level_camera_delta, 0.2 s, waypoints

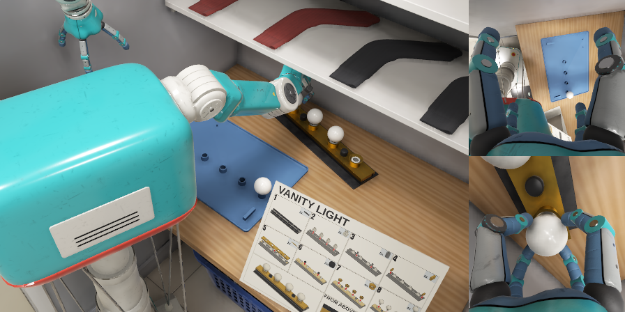R 228 1066 1258, 2 100 1, -88 1 48, 49, tips 0 -32 123, 32 0 123, 0 31 123, -31 0 123. L -312 647 942, 0 93 37, 4 -37 93, 126, tips 0 73 123, 73 0 123, 0 -73 123, -73 0 123. Base. Camera 1157, 1 73 68, 100 -2 0

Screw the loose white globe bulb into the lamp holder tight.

R500500500500518501484t500506499i489500497m500491498r510500497 L500500500500500500500 B500500500
